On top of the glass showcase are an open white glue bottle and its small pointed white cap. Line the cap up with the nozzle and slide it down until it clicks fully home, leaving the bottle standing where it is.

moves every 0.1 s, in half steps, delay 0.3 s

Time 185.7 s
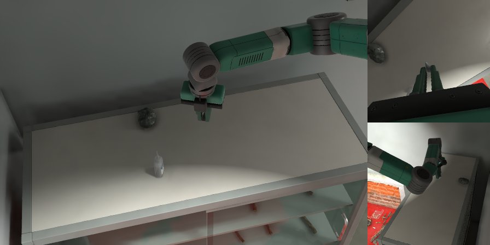C548 R503746477504599515597500477011e586691497

R437492449540488496500e396474435
R439494448540488496500e401476427
R439496448540486496500
R438498450540486498500
R444498456540486498500
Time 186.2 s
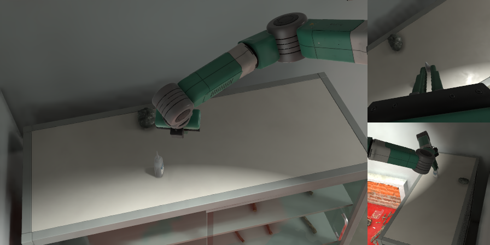C548 R488744465506588547599500488011e559684486

R455498467539488499500
R468498477535490500500
R478498483527492502500
R488498492515494500500
hold
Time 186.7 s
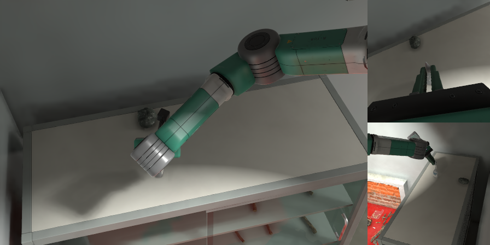C548 R474744454501567574600500499011e539680465

hold
hold
R499516503
R497528503e498506490
R498532501
R498526501
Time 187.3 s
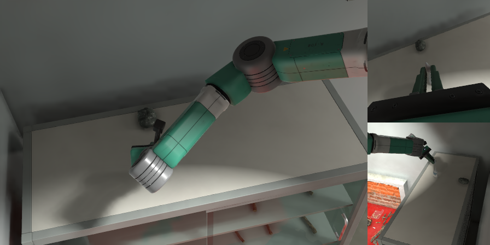C548 R472743453499560580600500502011e536680458

R500528500
R500528500
R499524498
R500522500
R500520500
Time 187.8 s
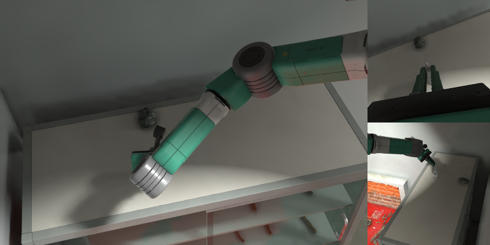C548 R472750453499560580600500502011e536683455

R500514500
R500508500
R500504500500500500523
R500502500
hold
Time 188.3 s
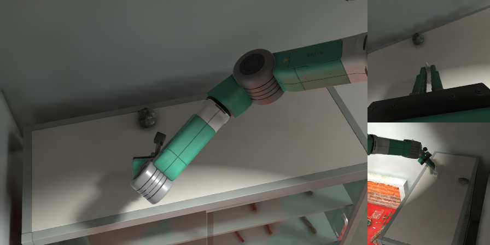C548 R471756453499560580600500502011e536685452

hold
R500500500497500499500
R500498500491496499500
R497498499482490499500
R498496501473484498500e519484559
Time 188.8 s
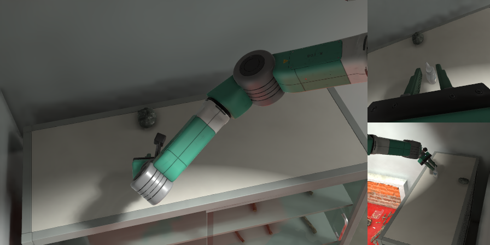C548 R471756453499560580600500502034e536686452

R496496502466482497500
R497496503464480496500
R497498503463480494500
R499498503463480494500
R497498503462480492500e533492553
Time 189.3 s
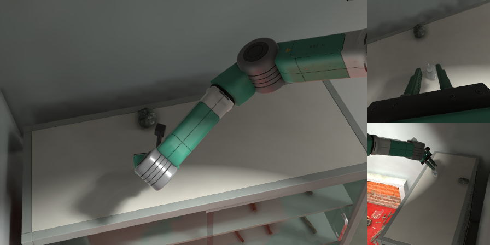C548 R471755453493572569599500511034e540683462

R500498504463478490500
R500498504465478489500
R502500504464480487500
R502502504464480487500
R501502502465480484500
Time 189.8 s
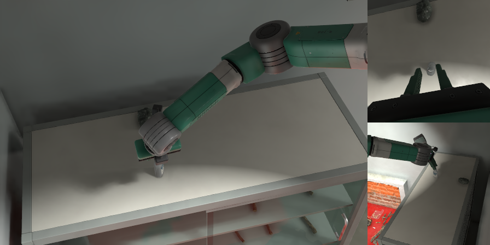C548 R471755454488591541596500529034e548682476

R503504501467480484500
R503506497472482486500
R503506497478486490500e498498501
R501502497486492493500
hold
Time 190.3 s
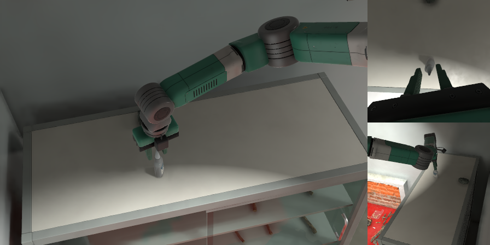C548 R471755454495599510589500546034e553683481

R502500499
hold
hold
hold
R500500500500500500497
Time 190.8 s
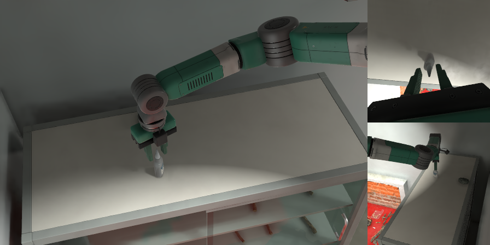C548 R471756454500600499586500551034e552682481

hold
hold
R500500500500500500497
hold
R500500500500500500497
hold
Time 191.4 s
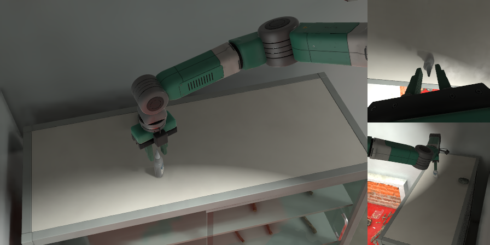C548 R471756454500600500586500551028e553683481

R500500500500500500497
hold
R500500500500500500497
hold
R500500500500500500497
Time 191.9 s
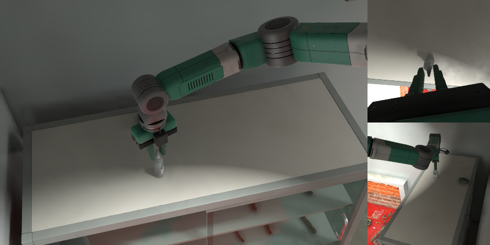C548 R471756454500600500586500551022e553683481

hold
R500500500500500500497
hold
R500500500500500500497
hold
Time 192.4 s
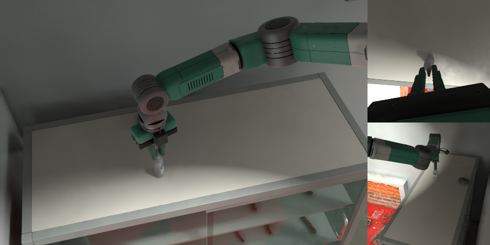C548 R471756454500600500586500551013e553683481

R500500500500500500497
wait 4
R500500500500500500495
hold
hold
R500502500
R500506500
R502512499
R504516498
R506520499
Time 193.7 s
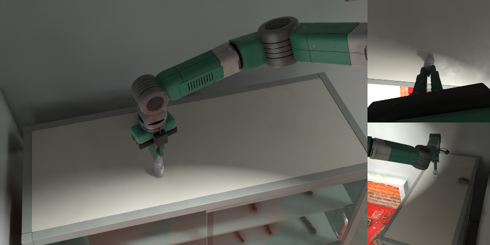C548 R471756454500600500586500551010e552683481

hold
hold
R502510499
R502500499
R500496500
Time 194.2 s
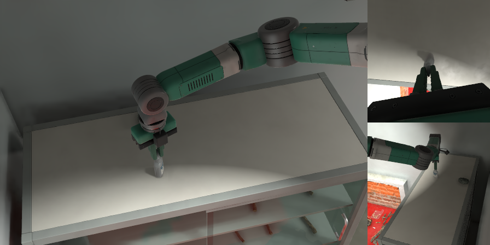C548 R471756454500600499586500551010e553683481

R500494500
R498494501
hold
hold
hold
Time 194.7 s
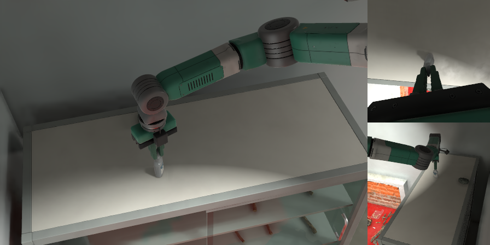C548 R471756454500600500586500551010e553683481

R500504500
R500506500
R500506500
R500502500500500500534
hold
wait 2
